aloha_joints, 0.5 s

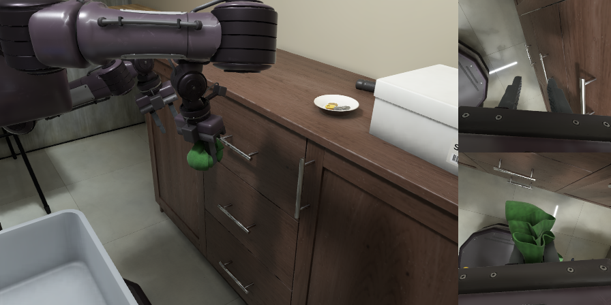R joints 91 42 -108 121 -72 -20 147, 407 -140 769, 20 0 -98, 34 -94 7, 18. L joints -4 10 -29 122 41 -95 59, 433 113 755, 32 -12 -94, 88 -34 34, 40. Torso joints 628. Base. Camera -35 -880 1256, 49 72 -48, 82 -57 0
[-0.071, 0.168, -0.500, 2.124, 0.716, -1.653, 1.031, 0.36, 1.586, 0.735, -1.884, 2.116, -1.259, -0.349, 2.569, 0.16, 0.628, 0.000, 0.000, 0.000]

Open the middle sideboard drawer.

[-0.059, 0.178, -0.508, 2.130, 0.718, -1.669, 1.040, 0.36, 1.597, 0.737, -1.877, 2.124, -1.271, -0.338, 2.583, 0.09, 0.574, 0.000, 0.000, 0.000]
